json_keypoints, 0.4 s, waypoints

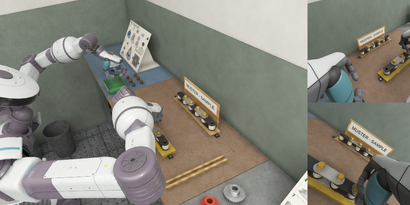R 686 -38 917, 2 0 -100, 100 0 2, 0, tips 23 50 131, 29 63 133, 9 56 77. L 631 331 1026, -6 -25 -97, -97 24 -1, 11, tips 24 -36 133, 26 -80 135, 9 -54 93. Base. Camera 391 -887 1693, 28 77 -58, 91 -41 -10
{"right": {"points": [683.7, -38.2, 1036.6, 675.9, -37.9, 916.5, 695.9, -37.8, 916.8], "thumb": [23.1, 50.0, 131.2], "index": [28.5, 63.5, 132.9], "middle": [8.8, 56.4, 76.8]}, "left": {"points": [638.2, 360.8, 1141.5, 616.3, 334.3, 1025.5, 646.1, 326.8, 1025.6], "thumb": [24.3, -36.1, 133.2], "index": [26.1, -80.1, 135.2], "middle": [8.7, -54.3, 92.8]}, "base": [0.0, 0.0, 0.000]}

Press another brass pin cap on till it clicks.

{"right": {"points": [685.2, -14.9, 1053.7, 675.7, -15.4, 933.6, 695.7, -15.3, 933.7], "thumb": [27.3, 68.9, 120.9], "index": [31.7, 46.0, 122.6], "middle": [8.7, 56.4, 77.5]}, "left": {"points": [641.3, 360.2, 1140.0, 619.0, 333.8, 1024.0, 649.0, 326.2, 1024.1], "thumb": [23.9, -35.8, 133.2], "index": [26.6, -79.8, 135.6], "middle": [8.7, -54.5, 92.3]}, "base": [0.1, 0.2, 0.000]}
